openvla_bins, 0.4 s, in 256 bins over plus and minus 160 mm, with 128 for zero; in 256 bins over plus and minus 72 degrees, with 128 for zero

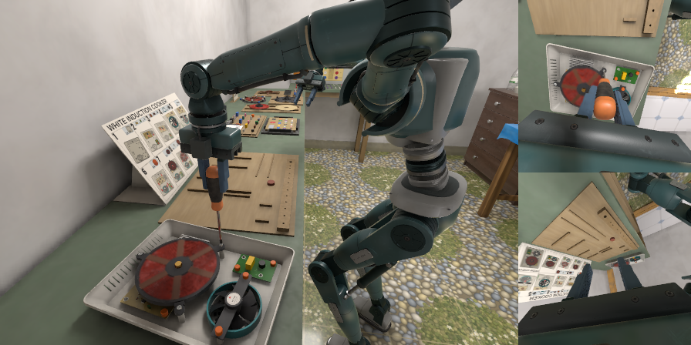R 178 -291 1080, -40 90 -19, 83 26 -50, 46. L -91 24 546, 1 88 47, 93 15 -32, 29. Base. Camera 1275, -1 -88 -47

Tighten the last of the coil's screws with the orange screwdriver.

128 128 128 128 128 128 108 128 134 132 128 124 126 37 128 128 128
